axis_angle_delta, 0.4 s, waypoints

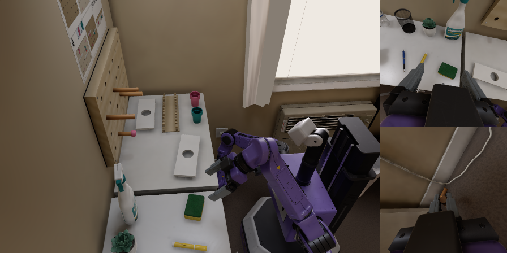R 318 -524 127, -14 -84 -52, -62 49 -61, 18. L 491 185 953, 71 0 -71, 0 -100 0, 94. Base. Camera 586 750 1723, -4 -74 -67, -100 6 -2

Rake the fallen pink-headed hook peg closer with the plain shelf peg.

right position: 2.8 -4.7 3.2; rotation: 0.24 0.74 0.64 16.6; gripper: 0.0
left position: 0.0 0.0 0.0
base: 0.0 0.0 0.0
